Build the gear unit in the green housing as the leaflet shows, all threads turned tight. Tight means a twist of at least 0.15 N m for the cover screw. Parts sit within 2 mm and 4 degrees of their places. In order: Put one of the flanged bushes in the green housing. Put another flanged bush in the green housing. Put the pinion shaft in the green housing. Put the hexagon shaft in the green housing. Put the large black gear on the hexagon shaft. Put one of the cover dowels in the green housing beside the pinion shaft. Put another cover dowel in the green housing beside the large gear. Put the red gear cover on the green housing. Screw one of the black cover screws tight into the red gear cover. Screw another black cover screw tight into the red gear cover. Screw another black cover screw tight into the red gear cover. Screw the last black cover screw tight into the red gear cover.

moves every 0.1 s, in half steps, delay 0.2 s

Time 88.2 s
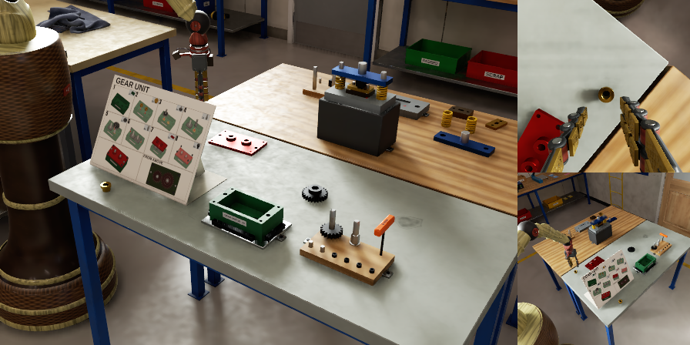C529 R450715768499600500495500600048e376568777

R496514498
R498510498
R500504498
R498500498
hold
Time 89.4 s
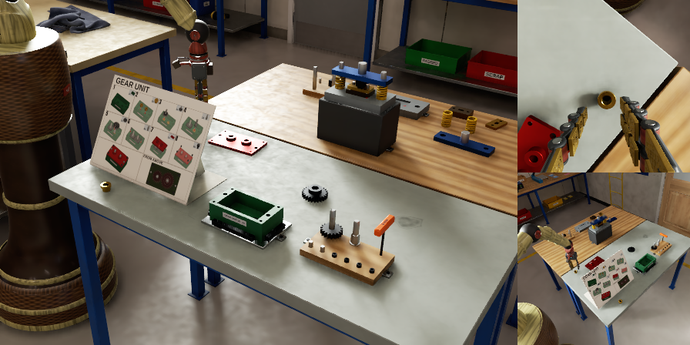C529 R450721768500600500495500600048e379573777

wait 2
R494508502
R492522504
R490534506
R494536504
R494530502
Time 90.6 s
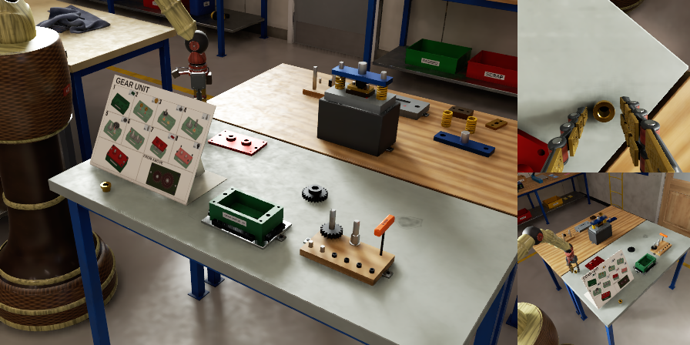C529 R448730769500600500495500600048e381579777

R498498498500500500460
R498498498500500500460
hold
R498496498500500500460
R498496500500500500465
hold
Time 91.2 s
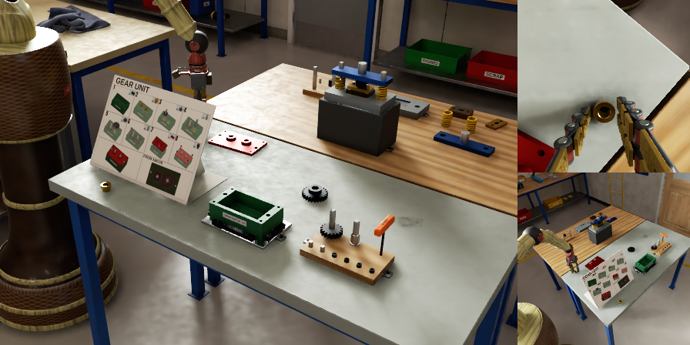C529 R448730769500600500495500600035e381579777

hold
hold
hold
hold
hold
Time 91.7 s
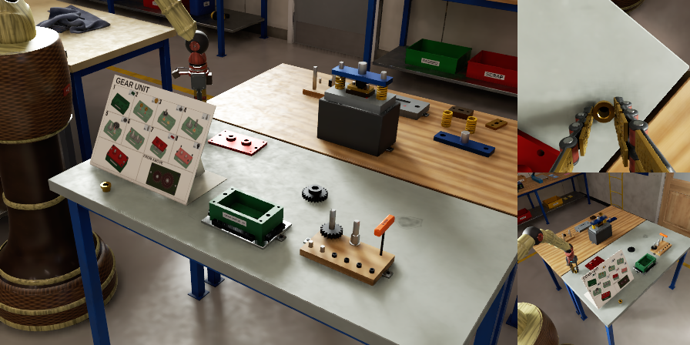C529 R448730769500600500495500600030e381579777

R494478496500498498500
R490456494500494498500
R478428486500486500500
R461412477500476502500
R449402469500466502500
R441402463500460502500
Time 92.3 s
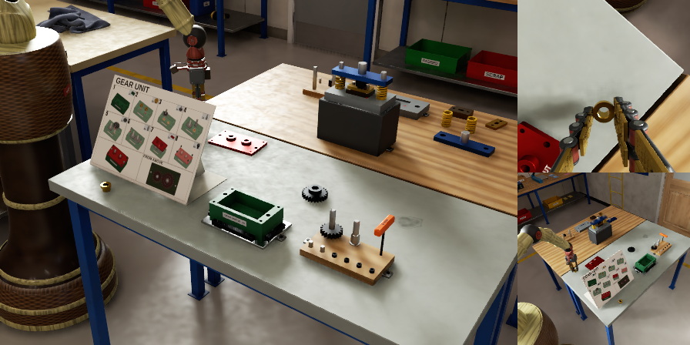C529 R447724768501600499490501600030e378573777

R437406461500456502500
R433410458500454502500
R431412458500454502500
R431412456500454502500
R431412456500452502500
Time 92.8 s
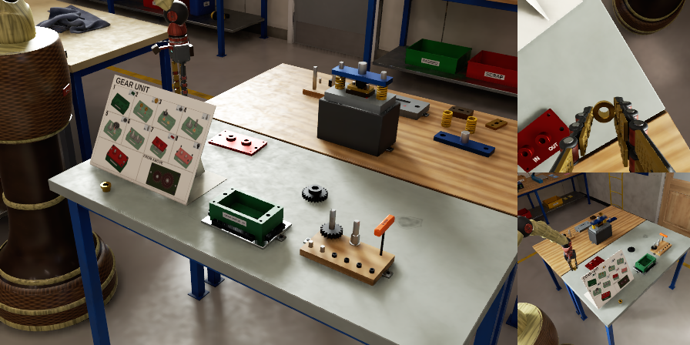C529 R433700760501600500457501590030e363551773

R429412456500450502500
R427414456498450504500
R427414454498450504500
R429416454498450502500
R427416456500450502500
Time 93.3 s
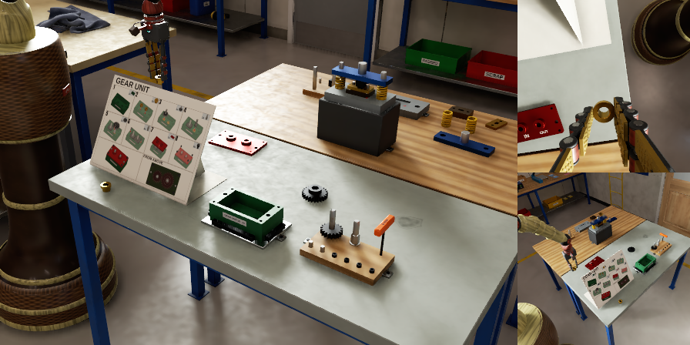C529 R416679749501600500424501565030e345534770

R425418454500448502500
R425422454500448502500
R431432458498452502500
R441446465498460502500
R457466475498470504500
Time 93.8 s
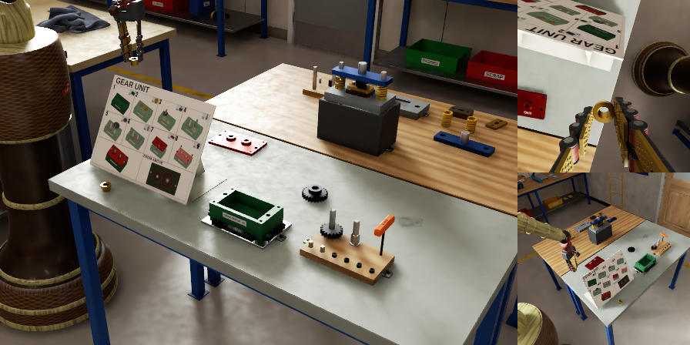C529 R398660738501600501404501527030e324521770

R472486481500480502500
R484500490500488502500
R492502496
hold
hold
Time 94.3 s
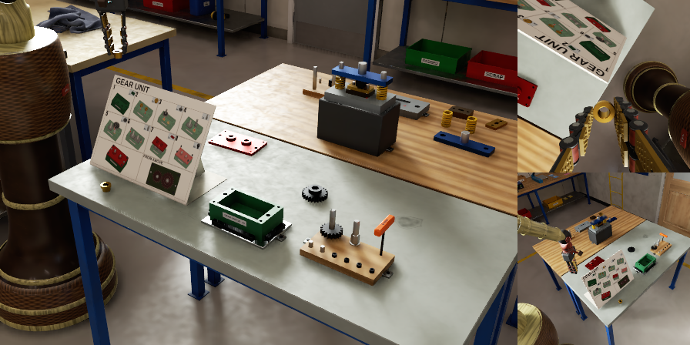C529 R389653732500600501400500504030e316517771

hold
hold
hold
R498498502
hold
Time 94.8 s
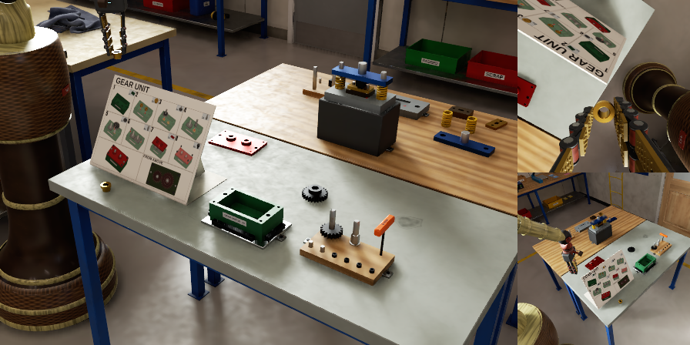C529 R388653732500600500400500503030e316517771

hold
R498496502
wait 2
B500499501
B499497502
B498493505
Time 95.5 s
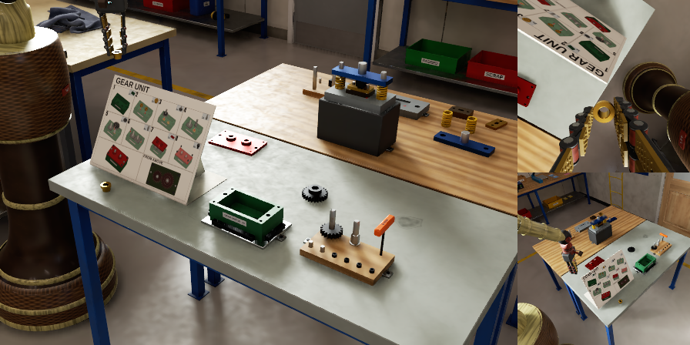C529 R388653732500600500400500503030e316517771

B496489508
R496496498 B495484511
B494480514
B493476517
B491473519
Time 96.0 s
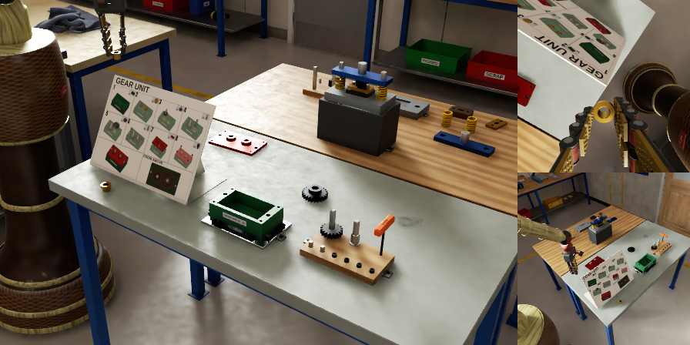C529 R388653731500600500400500500030e315517768

B490469522
B489465524
B489462527
B488459529
B487455531
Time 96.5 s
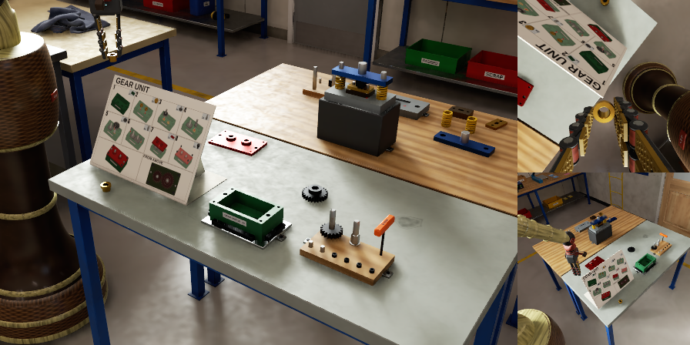C529 R385653725500600500400500493030e310517757

B485452533
B485450535
B485448537
B484446538
B483444540
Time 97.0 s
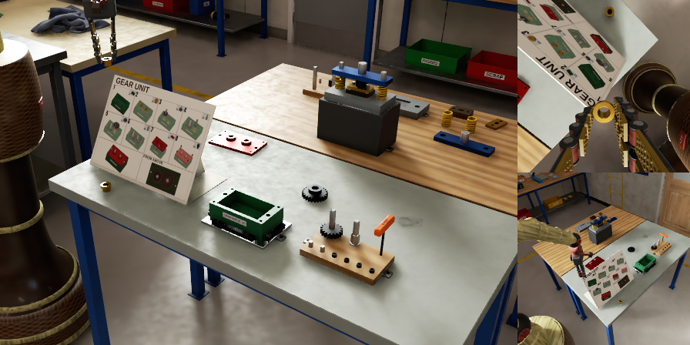C529 R383653715500600500402500482030e305517739

B483442541
B483440542
B483439542
B483439542
B482438543
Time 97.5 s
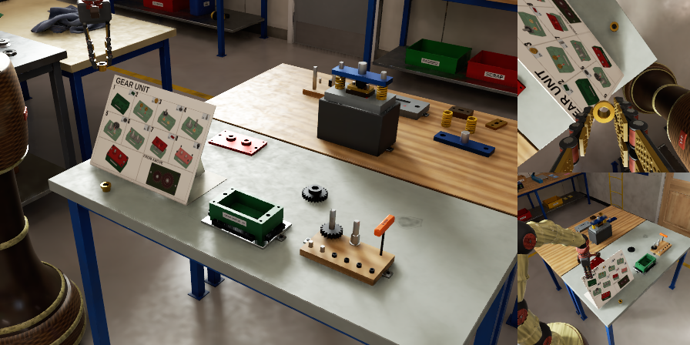C529 R382653703500600500405500468030e301517716

B482438544
B482438544
B483439543
B482439542
B483440542
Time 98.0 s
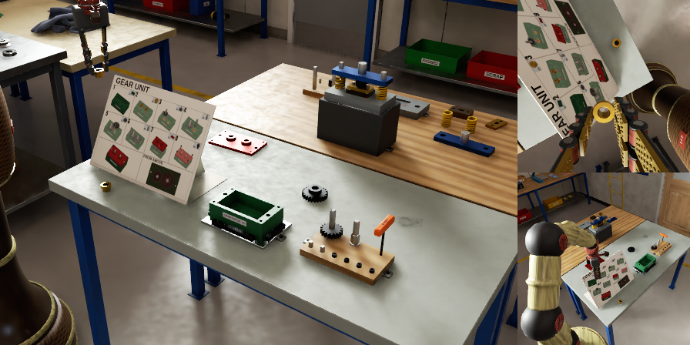C529 R383653690500600500411500454030e301517691

B483441541
B484442540
B484444539
B484446538
B485449536
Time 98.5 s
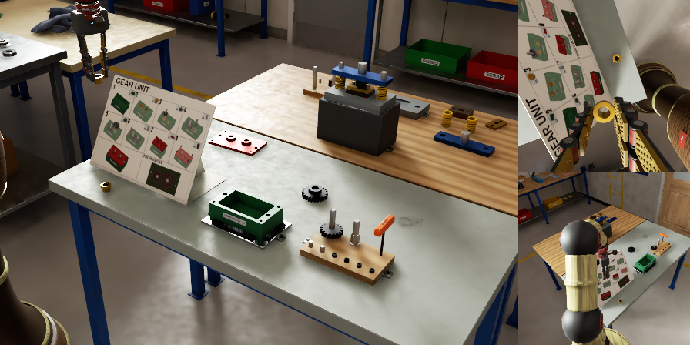C529 R385653677500600500419500442030e304517667

B485451534
B486454533
B487457531
B488460528
B489463525
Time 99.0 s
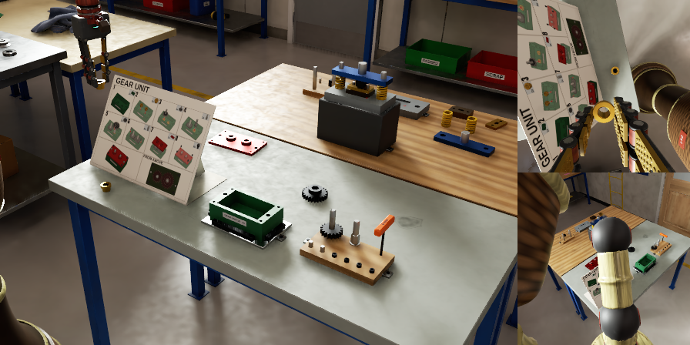C529 R388653667500600500426500432030e309517646

B490466523
B491470521
B492474519
B493478516
B494482513
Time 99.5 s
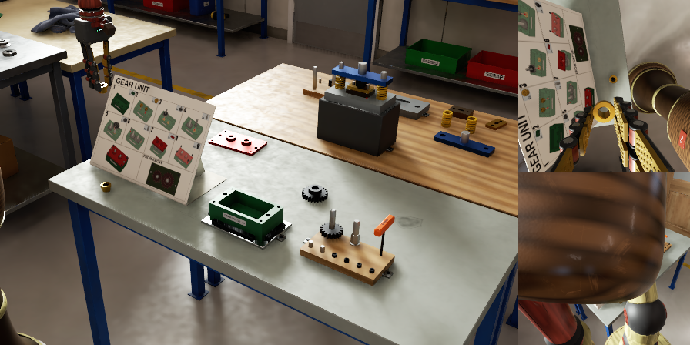C529 R392653661500600500432500426030e315517632

B495486510
B497490507
B498494504
B500496502
B502493501
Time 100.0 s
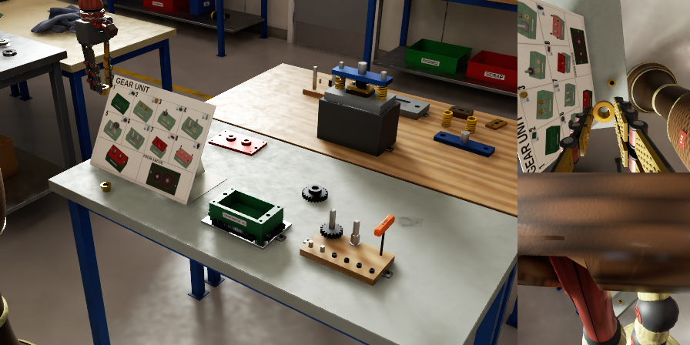C529 R393653658500600500435500424030e318517626

B504486501
B506477502
B508468503
B510459504
B512452505
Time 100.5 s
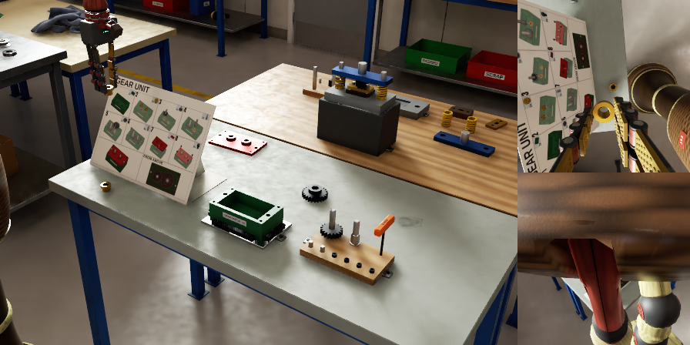C529 R398653656500600500436500424030e322517623

B514445506
B516439507
B517434507
B518430507
B518427507
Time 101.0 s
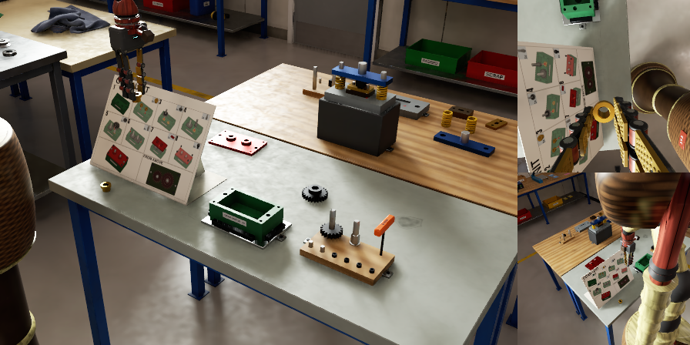C529 R421653643500600500437500422030e344517611

B519426507
B519426507
B518427508
B518429508
B517432507
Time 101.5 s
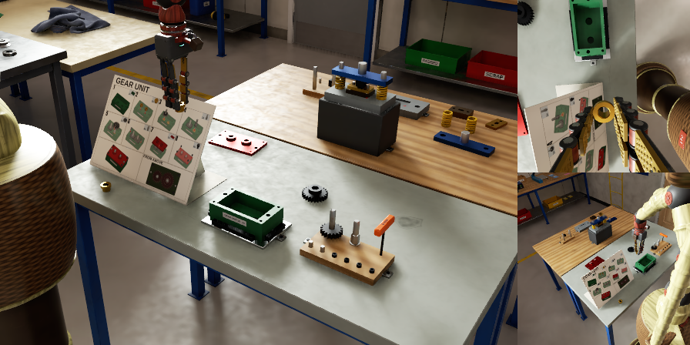C529 R452653627500600500439500421030e376517593

B516436506
B514442506
B513449505
B511456504
B509463504
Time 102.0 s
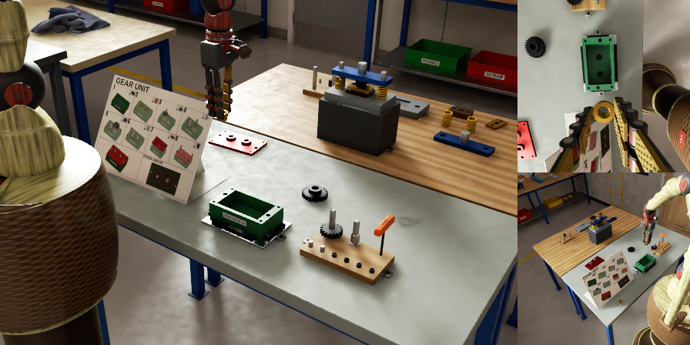C529 R480653614499600500441500419030e405517578

B507472503
B505481502
B503490501
hold
hold
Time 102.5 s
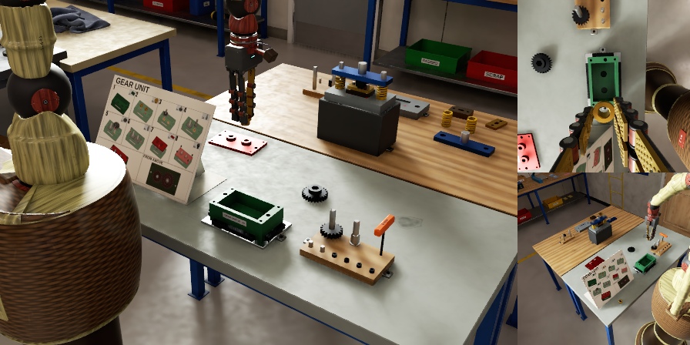C529 R493653608499600500442500419030e420517570

hold
hold
hold
hold
hold
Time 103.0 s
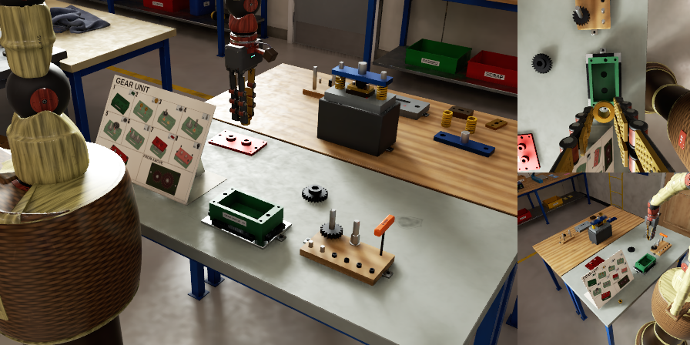C529 R493653609500600500442500419030e421517570

hold
R494512500
R492532504
R488564506
R486586510500500498500
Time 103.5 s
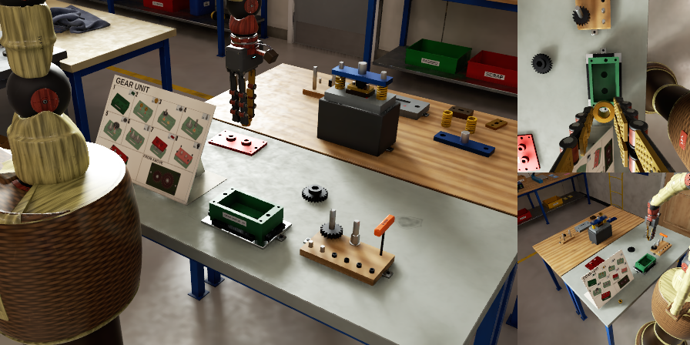C529 R493655609500600500442500419030e422517570

R482602510
R480604512
R480604510
R482604510
R484606508
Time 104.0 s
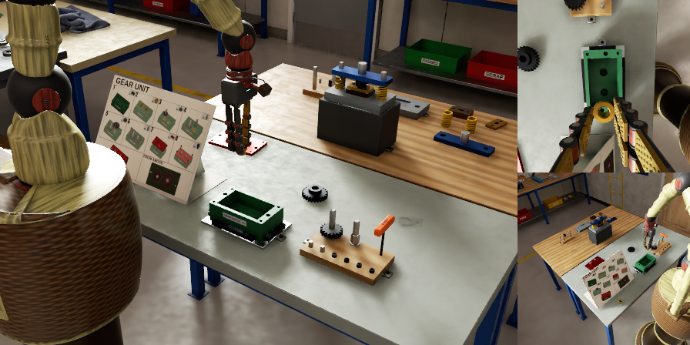C529 R489678612500600500442499419030e432526578

R484606508
R486606508
R488602506500502498500
R492592504
R494574500
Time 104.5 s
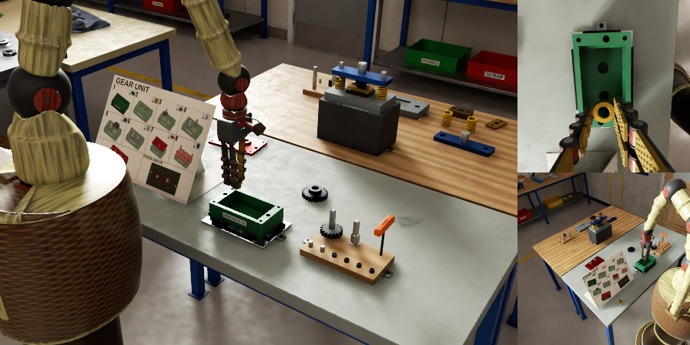C529 R486706614500600499442499419030e445541588

R498546500
R498524498
R498510500502500500500
R498510498
hold
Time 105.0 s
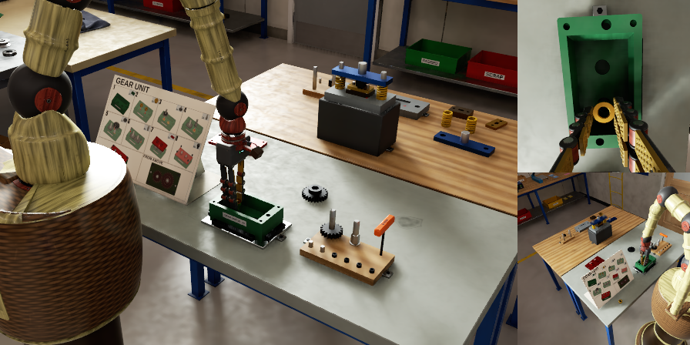C529 R485720614500600499441500419030e452553593

hold
hold
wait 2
R498498498
R498502498
R500506498
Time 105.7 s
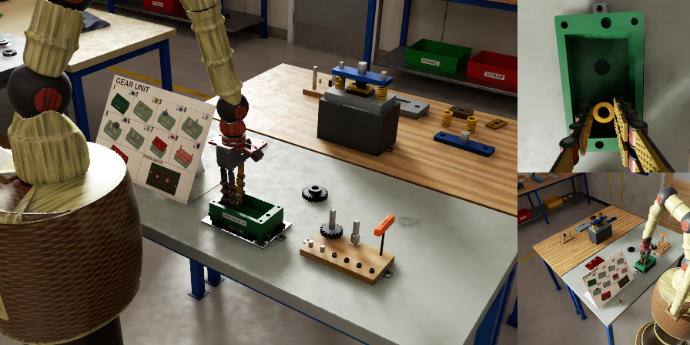C529 R485722614500600500441500419030e453554594

R500508498
R498510498
R498514498
R498516500
R498514498
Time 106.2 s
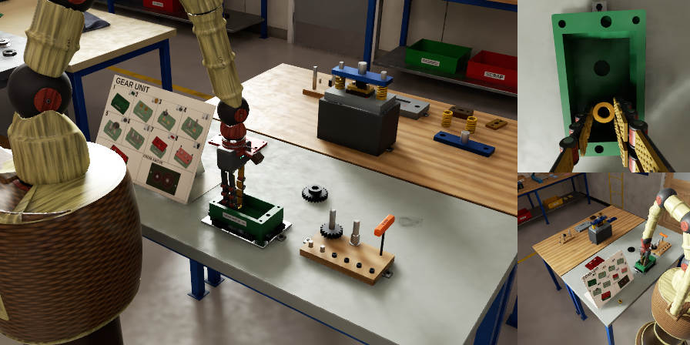C529 R485724614500600500441500419030e455556594

R498506498
hold
hold
hold
hold
R498498498500500500510
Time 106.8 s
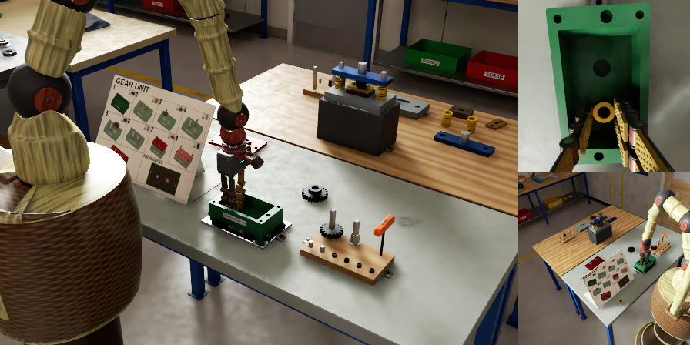C529 R485727614500600500441500419030e456558595

R498498498500500500508
hold
hold
hold
hold
R500488500
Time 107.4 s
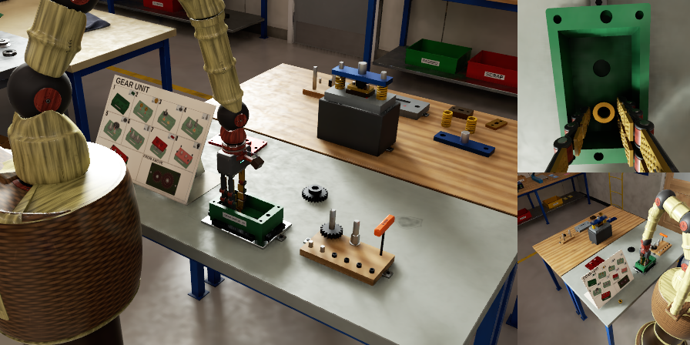C529 R485727614500600500441500419038e456558595

R498470500
R492440504
R476412507
R452408517
R421424530
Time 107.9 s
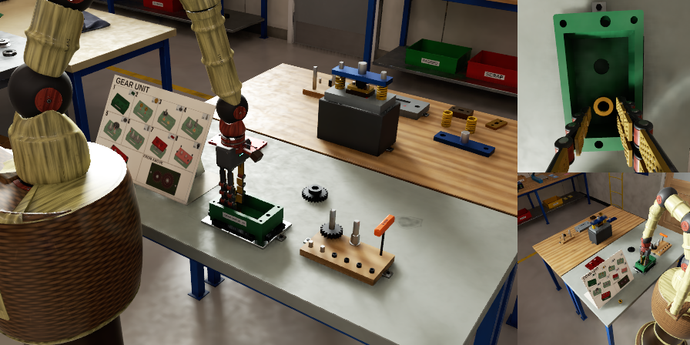C529 R485720614500600500441500419038e453554594

R397452540500500500510
R389472545
R385490545
R387498545
R385502545
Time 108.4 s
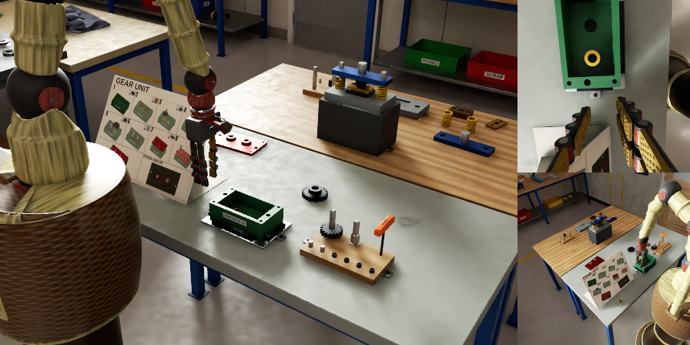C529 R463706623502600500441501419038e435539595

R385504543
R385506543
R385508543
R385508543
R385508543502500504500
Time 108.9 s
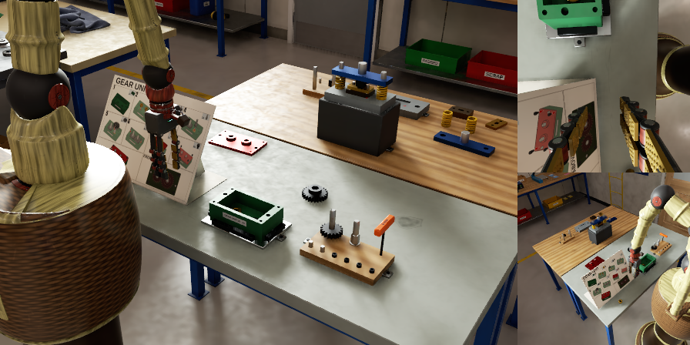C529 R435707634502600500441501419048e419538604

R385510543
R385512543
R385518543
R387524543
R397536536
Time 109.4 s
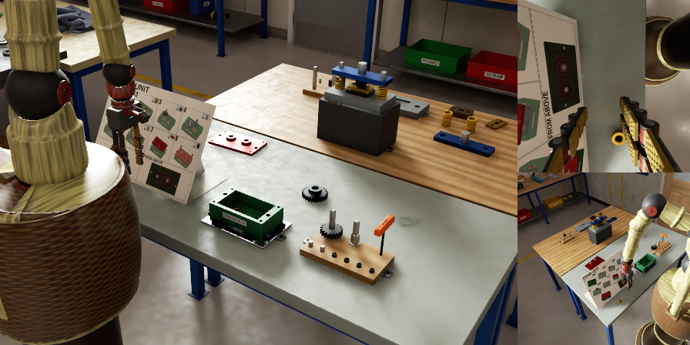C529 R407710646502600500441501419048e402540613

R415544530
R442548519
R470542511
R488530502
R498514498
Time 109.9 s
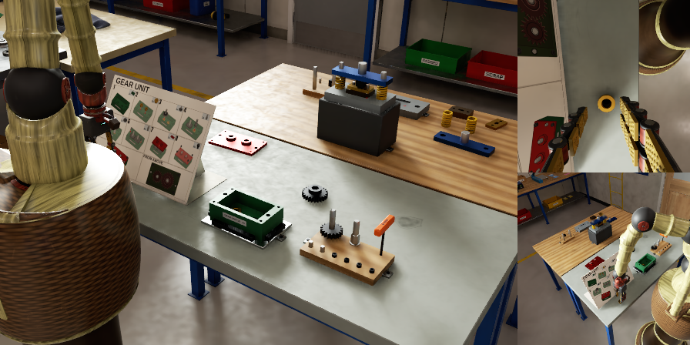C529 R387720654502600500441501419048e387549623

R498504496
hold
hold
hold
hold
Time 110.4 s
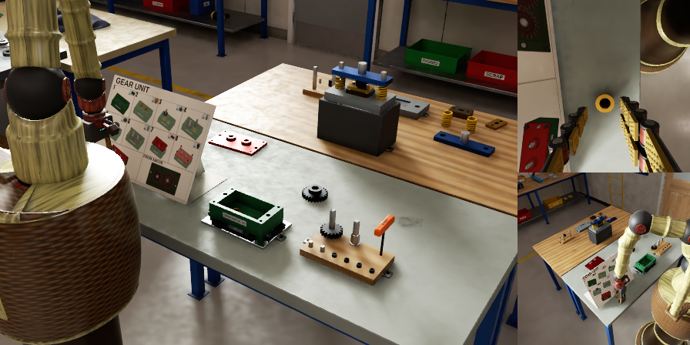C529 R386723654501600500441501419048e386553626

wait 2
R502496496
R504496496
hold
R502498496
hold
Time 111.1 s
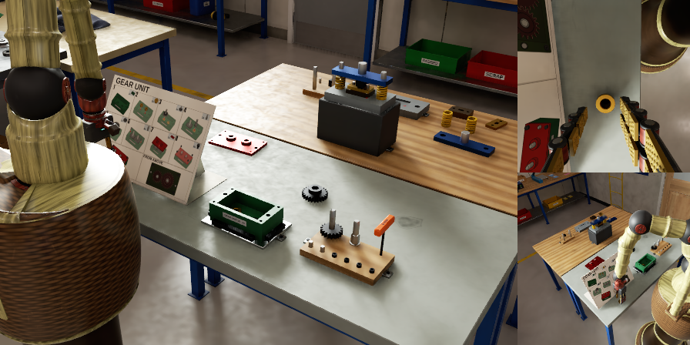C529 R387723654501600500441501419048e387552626

hold
R500510494
R502524490500500502500
R502530490
R502524496
R500512498
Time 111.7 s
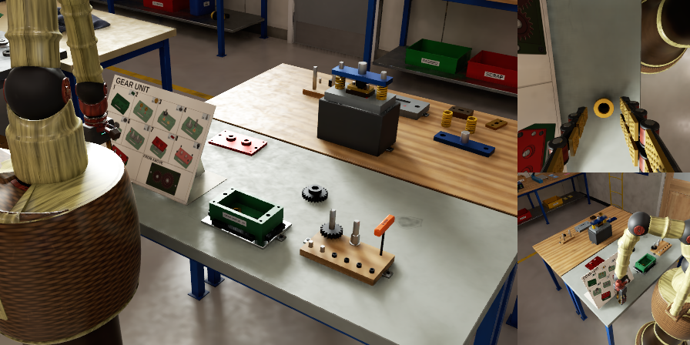C529 R387727653500600500441500419048e387555627

R500504496
hold
hold
R500498498500500500460
R500498498500500500460
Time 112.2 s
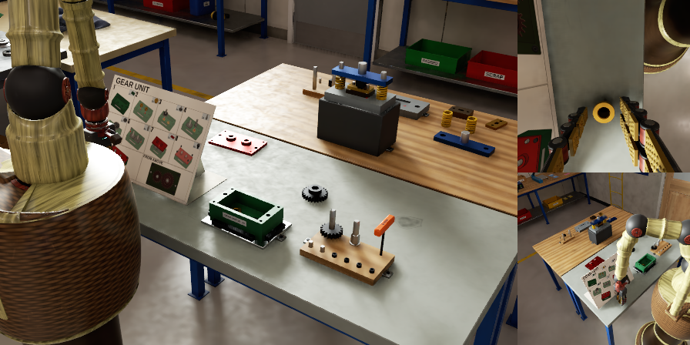C529 R387730653500600500441500419048e387558629

R500498498500500500460
hold
hold
hold
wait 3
R500496498500500500460
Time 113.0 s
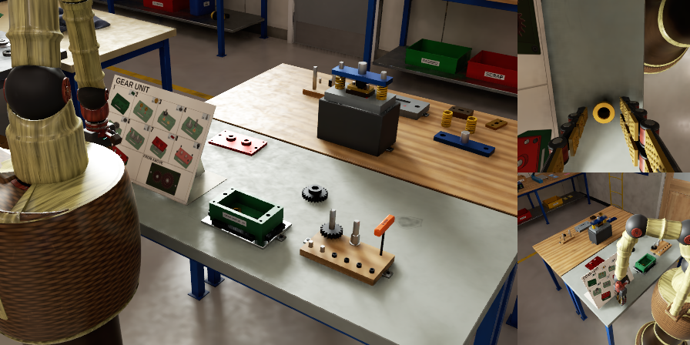C529 R387730653500600500441500419047e387558629

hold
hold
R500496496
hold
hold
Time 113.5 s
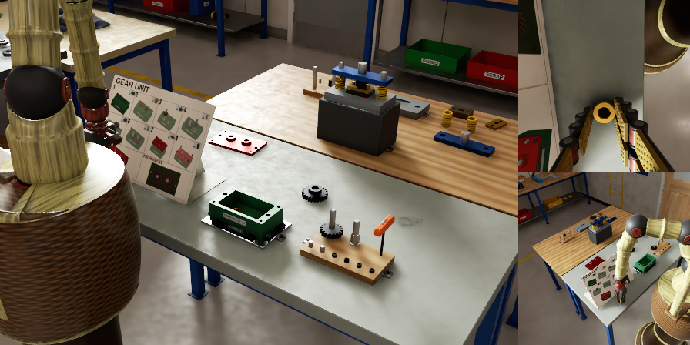C529 R387730653500600500441500419030e387558630

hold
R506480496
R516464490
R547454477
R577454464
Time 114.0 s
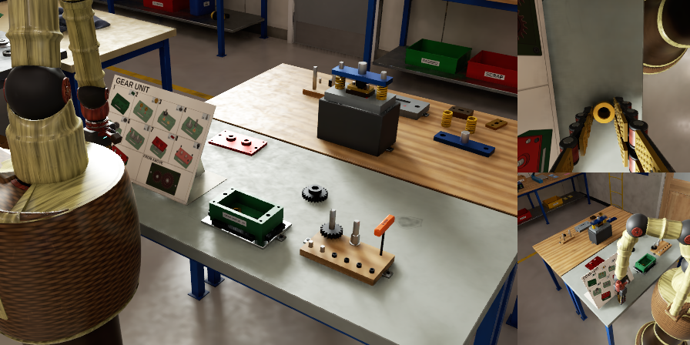C529 R388728653500600500441500419030e387557629

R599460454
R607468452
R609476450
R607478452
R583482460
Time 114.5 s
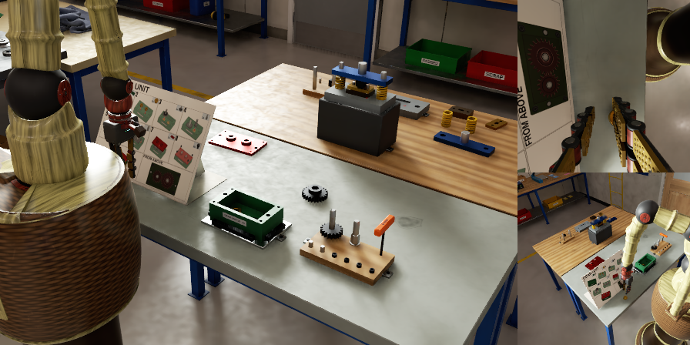C529 R408719644499600500441500419022e401548620

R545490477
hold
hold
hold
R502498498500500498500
